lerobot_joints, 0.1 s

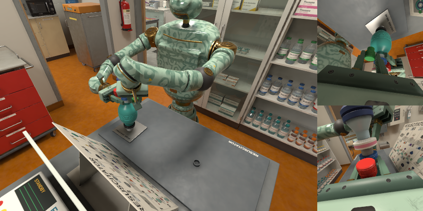R joints 70 29 -66 76 -44 61 -105, 559 5 206, -5 100 0, 100 5 0, 38. L joints 95 10 -60 48 159 -148 -31, 560 71 237, -37 -34 -86, 68 -73 -1, 29. Torso joints 288. Base. Camera 925 489 625, -62 -49 -61, -63 77 2
{"right_j1.pos": 69.7, "right_j2.pos": 29.3, "right_j3.pos": -66.3, "right_j4.pos": 75.5, "right_j5.pos": -44.0, "right_j6.pos": 60.9, "right_j7.pos": -105.4, "right_grip.pos": 35, "left_j1.pos": 94.9, "left_j2.pos": 10.2, "left_j3.pos": -59.9, "left_j4.pos": 48.4, "left_j5.pos": 159.2, "left_j6.pos": -148.5, "left_j7.pos": -31.4, "left_grip.pos": 27, "t1.pos": 287.9, "forward.pos": 0.0, "left.pos": 0.0, "turn_left.pos": 0.0}

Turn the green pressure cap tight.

{"right_j1.pos": 69.6, "right_j2.pos": 29.3, "right_j3.pos": -66.2, "right_j4.pos": 75.7, "right_j5.pos": -43.9, "right_j6.pos": 60.5, "right_j7.pos": -105.3, "right_grip.pos": 26, "left_j1.pos": 95.1, "left_j2.pos": 10.1, "left_j3.pos": -60.3, "left_j4.pos": 48.4, "left_j5.pos": 159.3, "left_j6.pos": -148.6, "left_j7.pos": -31.1, "left_grip.pos": 40, "t1.pos": 287.9, "forward.pos": 0.0, "left.pos": 0.1, "turn_left.pos": 0.0}
